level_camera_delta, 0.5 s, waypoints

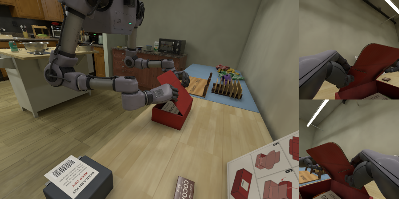R 126 263 613, 59 49 64, 71 -69 -13, 4, tips 14 39 122, 21 58 124, 5 57 124, -12 56 122, -30 57 109. L 215 263 776, -4 49 -87, -61 68 41, 0, tips 15 -38 124, 21 -53 123, 5 -53 122, -11 -51 121, -29 -53 109. Base. Camera 1241, 3 44 90, 100 -7 0

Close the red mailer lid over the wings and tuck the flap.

R500500500500500500496t504524490i499486495m500494499r500495498l500497500 L497507507500500500500t500502500i500498500m500498500r500498500l500498500 B500500500
